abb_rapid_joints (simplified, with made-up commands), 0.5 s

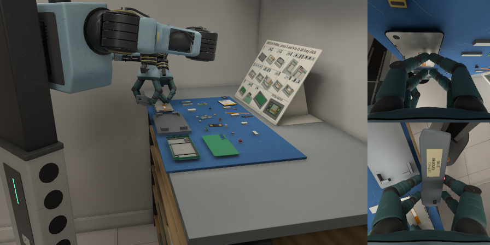R joints 79 16 -89 98 91 -97 -39, 358 -14 73, -22 -11 -97, -53 85 2, 32, tips 19 -19 130, 19 29 131, -19 32 133, -19 -21 131. L joints 67 15 -73 52 -74 88 -7, 499 20 42, -40 -50 -76, 77 -63 1, 0, tips 18 8 130, 19 -6 129, -19 -8 131, -19 9 131. Torso joints 710. Base. Camera -466 -881 401, 72 60 -33, 64 -77 -1
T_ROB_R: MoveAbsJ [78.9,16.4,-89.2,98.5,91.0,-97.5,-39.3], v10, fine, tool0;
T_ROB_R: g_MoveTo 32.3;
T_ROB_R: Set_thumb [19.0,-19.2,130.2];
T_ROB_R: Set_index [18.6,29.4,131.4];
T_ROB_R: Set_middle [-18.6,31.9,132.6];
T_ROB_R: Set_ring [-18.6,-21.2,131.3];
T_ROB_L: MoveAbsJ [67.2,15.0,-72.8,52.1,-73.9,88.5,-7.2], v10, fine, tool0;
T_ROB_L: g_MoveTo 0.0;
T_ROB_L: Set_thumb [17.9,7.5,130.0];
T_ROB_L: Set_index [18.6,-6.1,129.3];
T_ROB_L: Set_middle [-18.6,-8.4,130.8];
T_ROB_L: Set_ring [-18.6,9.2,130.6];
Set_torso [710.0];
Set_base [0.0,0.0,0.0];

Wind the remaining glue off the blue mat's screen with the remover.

T_ROB_R: MoveAbsJ [78.8,16.8,-89.1,98.9,91.2,-97.6,-39.2], v10, fine, tool0;
T_ROB_R: g_MoveTo 16.8;
T_ROB_R: Set_thumb [18.9,-5.9,125.6];
T_ROB_R: Set_index [18.6,10.9,126.6];
T_ROB_R: Set_middle [-18.6,22.8,131.3];
T_ROB_R: Set_ring [-18.6,-12.8,128.8];
T_ROB_L: MoveAbsJ [67.0,14.8,-73.0,51.6,-74.0,88.3,-7.4], v10, fine, tool0;
T_ROB_L: g_MoveTo 1.9;
T_ROB_L: Set_thumb [18.2,8.8,130.7];
T_ROB_L: Set_index [18.6,-9.3,131.1];
T_ROB_L: Set_middle [-18.6,-8.3,131.0];
T_ROB_L: Set_ring [-18.6,8.9,130.6];
Set_base [0.1,0.1,0.0];
